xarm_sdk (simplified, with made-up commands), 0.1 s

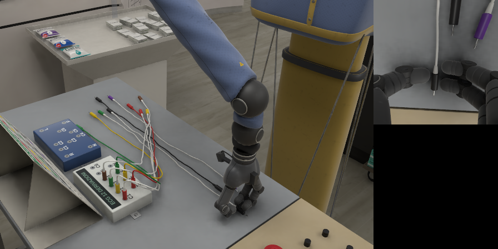R 617 149 1, 0 0 -100, -99 13 0, 15, tips 0 -20 158, 15 18 159, -15 18 159. Base. Camera 1382 607 836, -64 -55 -54, -67 75 3
arm.set_servo_cartesian([617.0, 148.5, 1.2, -179.8, -0.1, -97.3])
arm.set_gripper_position(84)
arm.move_thumb(0.0, -20.0, 157.8)
arm.move_index(15.2, 17.6, 159.2)
arm.move_middle(-15.2, 17.5, 159.1)
base.move(0.0, 0.0, 0.0)

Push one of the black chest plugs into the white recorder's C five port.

arm.set_servo_cartesian([616.6, 148.3, -1.6, -179.9, -0.1, -97.3])
arm.set_gripper_position(48)
arm.move_thumb(0.0, -15.5, 158.8)
arm.move_index(15.2, 14.1, 160.2)
arm.move_middle(-15.2, 14.0, 160.1)
base.move(0.0, 0.1, 0.0)
